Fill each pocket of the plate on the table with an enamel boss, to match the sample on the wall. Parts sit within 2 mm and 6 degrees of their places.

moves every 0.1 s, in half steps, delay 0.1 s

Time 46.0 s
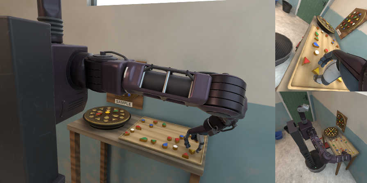C514 R562593404500600500435500576027t513520604i520560605m505560605r492534555l482533550e546517341

R497506501t500500501i500501500m500500501r500500501l500500501
R497502501t500505499i500497500m500497499r500500499l500500499
Rt500501500i500499500m500499500r500500501l500500501
Rt500499500
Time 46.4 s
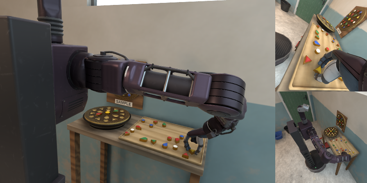C514 R562594404500600500436500577023t513523604i520559605m505558605r492534555l482533550e546517341

Rt500497501
Rt500503500i500491500m500495500
Rt500504500
Ri500496500m500495500
Rt500503500i500497500m500495500
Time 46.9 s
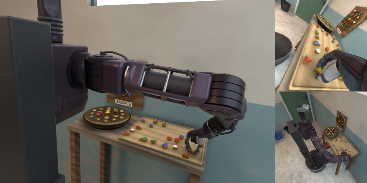C514 R562594404500600500436500577014t513525604i520551605m505553605r492534556l482533550e546517341

Rt500503500
Rt500501500i500499500m500499500
Rt500503499i499499499m500499499r500500498l500500498
hold
R497488501t500505499i500497500m500497499r500500497
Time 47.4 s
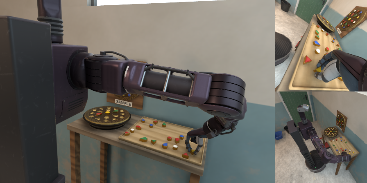C514 R562594404500600500436500577013t513526604i520550605m505551605r492534555l482533550e546517341

R495470502500498500500i500497500l500500498
R476460512500494500500r499500498
R446466524500486500500r499501498
R415472538500480500500l500501499
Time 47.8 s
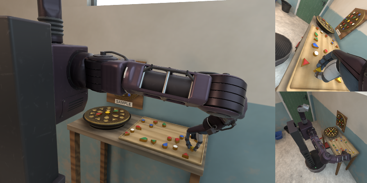C514 R559588405500600500434500575011t513526604i520550606m505551605r492534552l482533547e545517339

R391476548500474500500
R381478552500472500500
R378480553500470500500
R378482553500470500500t500506499i499497499m500497499l501500499
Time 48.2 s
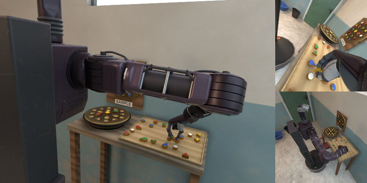C514 R537584415501600500421501561011t513526604i520550606m505551605r491535551l482534546e547516344

R378484555499470502500
R378486553499470502500e519490589
R378488553501470503500r500500499e514486602
R376488555502470501500e506486616
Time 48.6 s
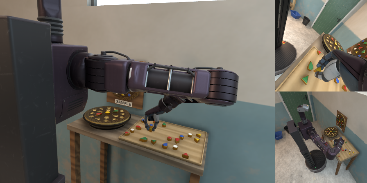C514 R515581425501600499411501545011t513527605i520550606m505550605r491535551l482534546e550515356

R376488553500472500500e496488625
R376490553500472500500e482488635
R376490553501470503500e466488641
R378492555501470503500
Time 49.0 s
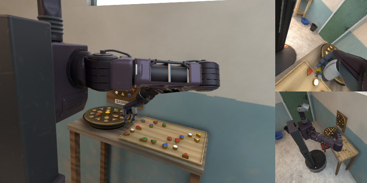C514 R487579437501600500403501523011t512527605i520550606m505550605r491535550l482534546e547511390

R378494555500470500500
R384498549500472500500
R395500545502476501500e430506602
R417506536501482503500e438508577
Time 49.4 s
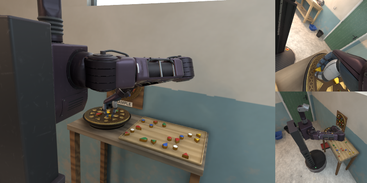C514 R465578447501600499400501504011t512527605i520550606m505550605r491535550l482534546e537511411

R440510526502486501500
R466512515502492501500
R485512505
R496510500t501505498m500498499
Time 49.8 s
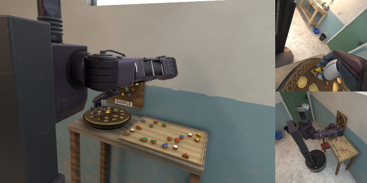C514 R452580453500600500400500493011t512527605i520550606m505550605r491535550l482534546e527514423

R498508499
hold
R498500499
hold
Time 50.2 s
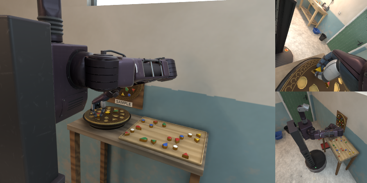C514 R452581453500600500400500493011t513527604i520550606m505550605r491535550l482534546e527515423

hold
hold
hold
R499500497
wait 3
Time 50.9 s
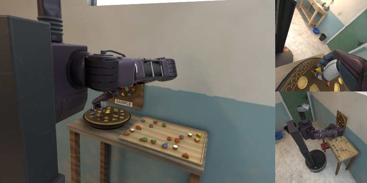C514 R452581453500600500400500493011t513527604i520550606m505550605r491535550l482534546e527514423

R498506499500494500500
R496512499500488500500
R496514499
R498510499
R498506499
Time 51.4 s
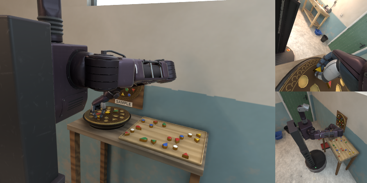C514 R452584453500600500401500488011t513527604i520550606m505551605r491535550l482534546e527517424

hold
Rt500503500i500496499r500500501
hold
Rt500504499m500496499
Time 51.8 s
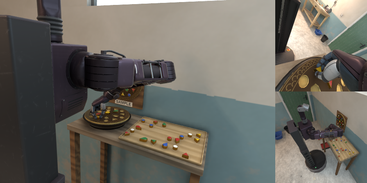C514 R452584453500600500401500488010t513527604i520549606m505551605r491534551l482534546e526517424

R499496497
R499490497
R498486499
hold
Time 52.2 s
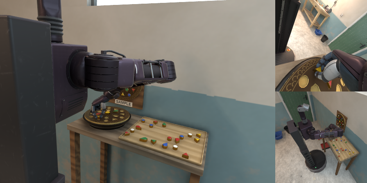C514 R452583452500600500401500488010t513527604i521549605m505550605r491534551l482534546e527517424

R498494499
hold
R498498499
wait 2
R496506500
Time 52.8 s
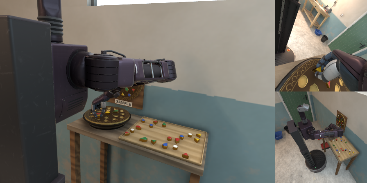C514 R452582452500600500401500488010t513527604i521549605m505550605r491534551l482534546e527516423

R496510500500502500500
R496510500
R496508499
R496506499
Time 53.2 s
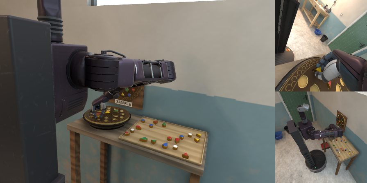C514 R452584453500600500401500489010t513527604i521549605m505550605r491534551l482534546e526517424

R498502499
hold
hold
Rt500502500i499499500m500499500
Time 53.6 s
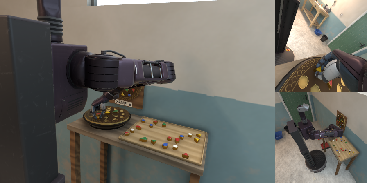C514 R452584453500600500401500489010t513527604i521549605m505550605r491534551l482534546e526517424

Rt500499500i500499500m500499500
R498500499500498500500t500498500i500502500m500502500
R498498499t500496500i500504500m500504500
R498484499t500490500i501513500m500512500r500500501l500500501
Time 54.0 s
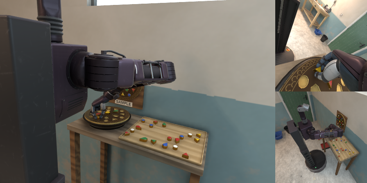C514 R452584453500600500401500488013t513525604i521550606m505551606r491534551l482534546e526518424

R504468500t500492500i500514499m500513499r500500502l500499502e506476496
R530464499501490498500t500496500i499508500m500507500l500499503e517478485
R561470498501476498500t500499500i499502500r500500502l500499503e528490472
R589482498500464500500r500500502e533506464
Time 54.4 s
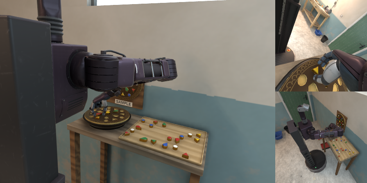C514 R456579453500600500401500483033t513517604i520563605m505563605r492534553l482533548e530514421

R606492498500456500500m500499500e532510463
R612502499498454499500r500500501e525508469
R610510498498454499500r500500501e517498479
R610516498498454499500e508484490
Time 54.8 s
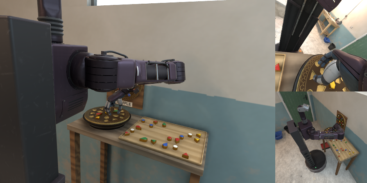C514 R476577452500600501409500458032t513517604i520562606m505562606r492534554l482532549e535516415

R608522499499456497500
R597530499501460498500
R578538498501466498500
R549536500499478497500e486480520
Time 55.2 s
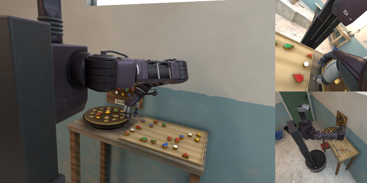C514 R500583452499600500428499431032t513517604i520562606m505562606r492534555l482532550e535514414

R526532499499488497500e486492518
R509524499
R501516498
R498506499
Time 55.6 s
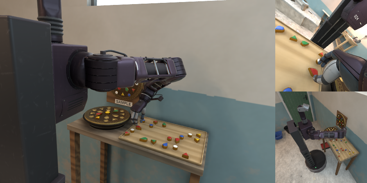C514 R505589452499600499434499425032t513517604i520562606m505562606r492534555l482532550e534513416

R498502499501500498500
hold
hold
hold
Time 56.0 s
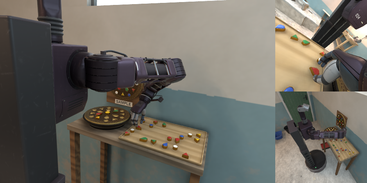C514 R505590452500600500434500425032t513517604i520562606m505562606r492534555l482532550e533514417

R498510499
R498522499500502500500
R498522499
R498514499
hold
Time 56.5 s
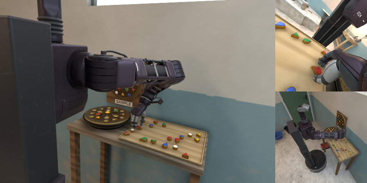C514 R505593452500600500433500426032t513517604i520562606m505562606r492534555l482532550e533517417

R496502499
hold
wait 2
Rt500505500i500494500m500494500
hold
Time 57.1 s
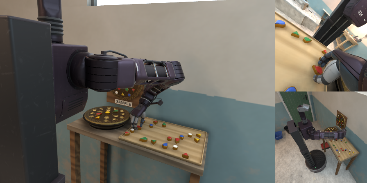C514 R505594452500600500433500426032t513517604i520562606m505562606r492534555l482532550e533517417

Rt500505500i500494500m500494500
Rt500504500i500495500m500495500
Rt500504500
Rt500502499i500498499m500498499
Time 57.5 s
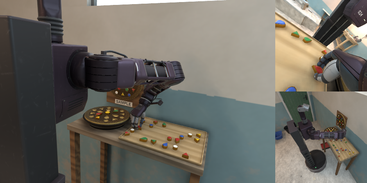C514 R505594452500600500433500426020t513522605i520555606m505555606r492534555l482532550e533517417

Rt500507498i499497499m500496498r500500499l501501499
Rt501512496i499495498m500494497r500500498l501500498
R498488499
R498466499t501513496i499494498m500493497r500500498l501500498
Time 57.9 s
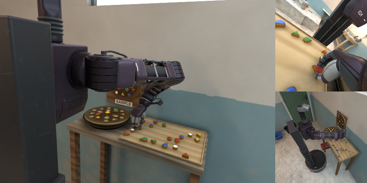C514 R505594452500600500433500426017t513524604i520553605m505554605r492534554l482533549e533517417

R493454502500512500500t500512497r500500498l501500498
R486454503500528500500t500510498i499495499m499494498r500500498
R481462505500544500500t500508498i500496499m499495498r500500498l500500498
R477468508500554500500r500500498l500500498e516474474
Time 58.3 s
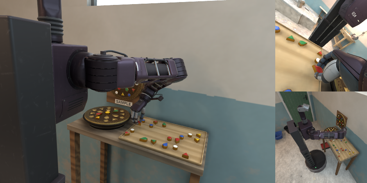C514 R504587452500600500426500432016t513524604i520552605m505554605r492534552l483533546e535513415

R475474510500560500500r500500498e516472474
R473478509500562500500t500509498i499496499r500500498l500501498e522488466
R475482510500562500500t500510497m500494498r500501498e523502462
R476484508502562501500t500512497i499495499
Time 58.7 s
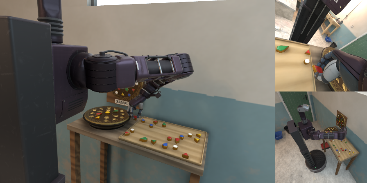C514 R499581455501600500405500468016t513524604i520552605m505554605r492534549l482533544e539509409

R476486508502562501500l500501499
R475486510500560500500t500513496i499494498m500493497r500501499
R473490509500560500500m500492497
R473490509500562500500l500501500e511486477
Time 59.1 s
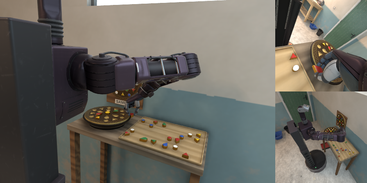C514 R495578457501600500401501511016t513524604i520552605m505554605r492535548l482534543e542507402

R475492510502562501500e510490480
R476494508502562501500e505486487
R476494508500562500500e500486496
R473492509499560502500e501500498
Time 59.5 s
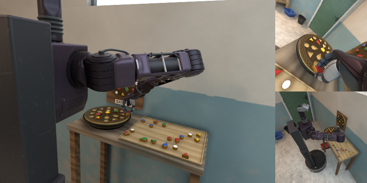C514 R490577459501600500418501557016t512524604i520552605m505554605r492536547l482535543e543503399

R473494509499560502500e502516501
R475496510500562500500
R474496511501564498500
R474496511502564501500
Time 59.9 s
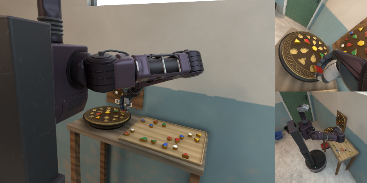C514 R485576461500600499450501586016t512524604i520552605m505554605r492536547l482535543e543508401

R474498511502564501500
R474500511502562501500e476524546
R474502511503562499500e464508559
R474504511500562500500e456500564
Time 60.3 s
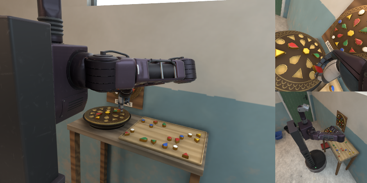C514 R480576463500600500492500600016t512524604i520552605m505554605r492536547l482535543e538513410

R475506510500560500500e445486569
R478508507500554500500e443478564
R483510506501544498500e447476554
R488514504498530499500e457484539
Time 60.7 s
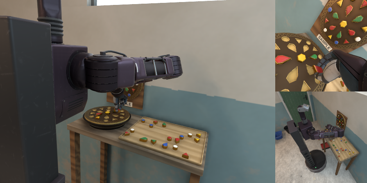C514 R475578465500600500533500595016t512524604i520552605m505554605r492536547l482535543e527509423

R490516503500518500500e470484527
R496516500500508500500t501509498i500497499m500495498r499501499e479494515
R498512499e486492509
Re492488505
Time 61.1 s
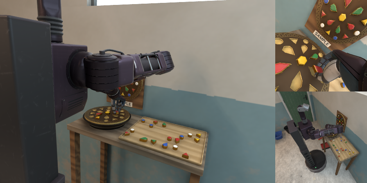C514 R474580466500600500543500590016t512524604i520552605m505554605r492536547l482535543e523508427

R496500499i499496499
hold
hold
hold
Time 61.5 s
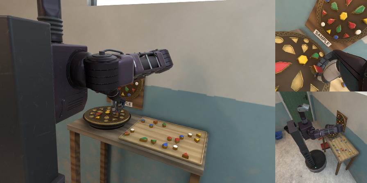C514 R474581466500600500543500590016t513524604i520552605m505554605r491536547l482535543e522506428

R496502500501496498500e494490504
R495506502501492498500e492488505
R493508502e492492505
R496510500e492496505
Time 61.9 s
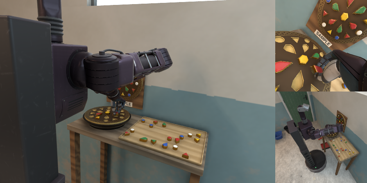C514 R474582466500600500540500592016t513524604i520552605m505554605r491536547l482535543e521505429

R498510499e494498504
R498506499e497502503
Re502500501
R498502499
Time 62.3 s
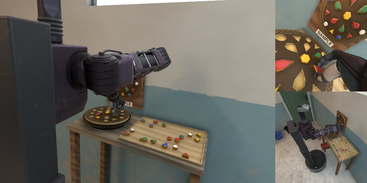C514 R473584466500600500540499592016t513524604i520552605m505554605r491536547l482535543e520505429

hold
hold
Rt500508498i499497499m500496499
Rt500503500i500499500m500499500
R498500499500502500500t500499500i500501500m500501500
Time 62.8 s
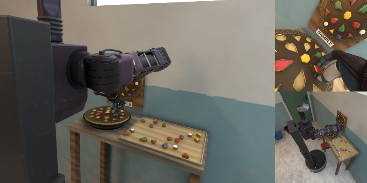C514 R473584466500600500540500592017t513524604i520552605m505554605r491536547l482535543e520505429

R498498499t500497500i500503500m500503500
R503484499500502500500t500495500i500505500m500505500
R513468499500506500500t500493500i500508500m500506500r500499503l500498502e509472488
R537470497500520500500t500496500l501497503e510458485
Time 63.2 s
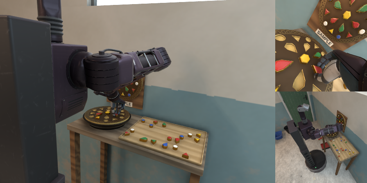C514 R474582466500600500541500591024t513520605i520556605m505558606r491536547l482535543e521502428

R565482498500536500500r500498506l500499504e517464479
R589494498500550500500r500499503l500500503e520470476
R604500498500560500500l500500502e521476474
R608502497501564498500r500500502e529490470
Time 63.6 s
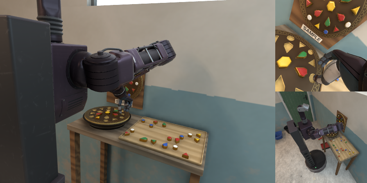C514 R486579466500600500561500579032t513517604i520561605m505562606r491534552l482533547e524497425

R609504495499562497500l501500501e531504469
R611508496498562499500l501500501e531512471
R610512498500562500500r500500502l500500501e527514474
R608516497501564498500l500500501e522522481
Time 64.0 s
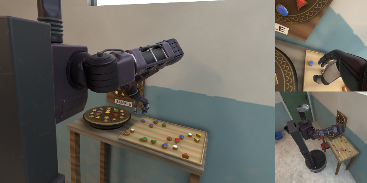C514 R513581465499600500592501540032t513517604i520561605m505562606r491534554l482533548e531497417

R607516496499562497500l500500501e519524484
R598518495501556498500e516524487
R583520496501548498500l501500501e508524495
R561522498501536498500r500499500
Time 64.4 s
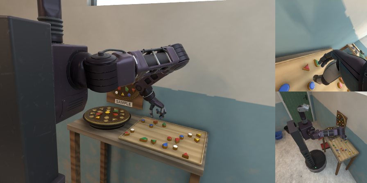C514 R534585464500600500600500498032t513517604i520561605m505562606r491534555l482533549e534502414

R537520499501522498500
R516518498501510498500
R504512500
R498506499500500500500
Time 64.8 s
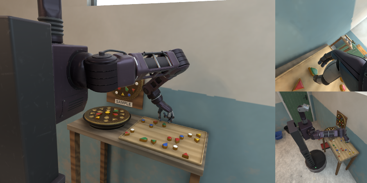C514 R542589464500600500599500484032t513517604i520561605m505562606r491534555l482533550e534505415

hold
hold
R497510501500498500500
R497522501500496500500
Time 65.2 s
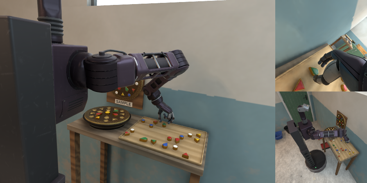C514 R542590464500600500599500484032t513517604i520561605m505562606r491533555l482533550e534506415

R498522499
R499514497501498498500
hold
R496500499
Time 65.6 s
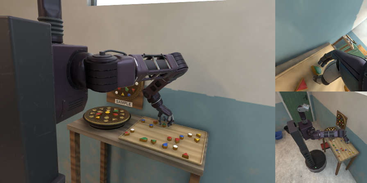C514 R542594464500600500599500486032t513517604i520561605m505562606r491533555l482533550e534509416

hold
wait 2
Rt500505500i500495500m500494500
hold
Rt500505500i500495500m500494500
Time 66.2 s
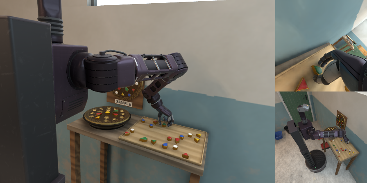C514 R542594464500600500599500486027t513519605i520559605m505559606r491533555l482533550e534509416

Rt500504500i500495500m500495500
Rt500504500i500496500
Rt500502499i500499499m500498499
Rt500507498i499498499m500496498r500500499l500500499
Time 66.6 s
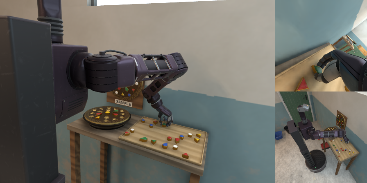C514 R542594464500600500599500486019t513522605i520554605m505554606r491533555l482533550e534509416

Rt501512496i499496498m500494497r500500497l500500498
R496488499t501513497
R496468499i499495499m499493497l501500498
R475456497500498500500r500500498l501500498e499468497
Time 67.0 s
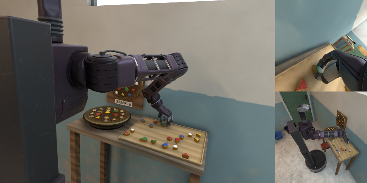C514 R542593464500600500599500486017t513524604i520553604m506554605r491533553l482533548e534507415

R442456495500496500500r500500498e485456511
R406462493500492500500t500511497r500500498l500500498e468450528
R383466491500490500500e447442544
R370472488498490499500r500500498l500500498e428438553
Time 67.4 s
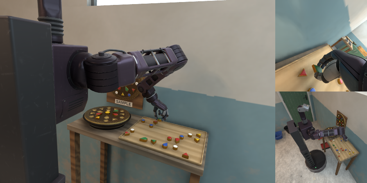C514 R528584463500600501599500490016t513524604i519553605m505554605r492533551l482533546e528497420

R363474487498490499500e408440559
R363478487497490501500e401452556
R363480487499490502500t499511497r500501499l500501499e398458548
R363484487500490500500e400474542
